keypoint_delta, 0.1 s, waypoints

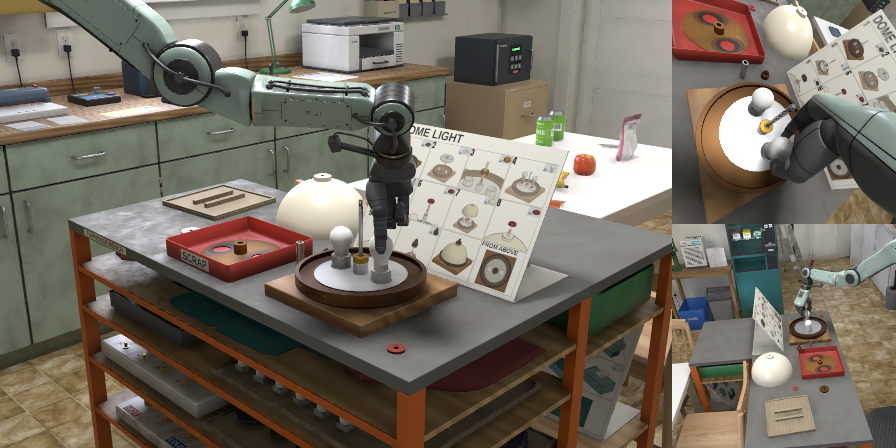R 77 487 1359, -3 97 -25, 9 26 96, 22, tips 19 27 148, 20 84 150, 8 53 85, -13 48 76. Base. Camera 606, 0 31 95, 100 1 0

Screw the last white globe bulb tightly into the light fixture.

R516500494458505531480497492t502513498i501488498m500500493r500501495 B500500500
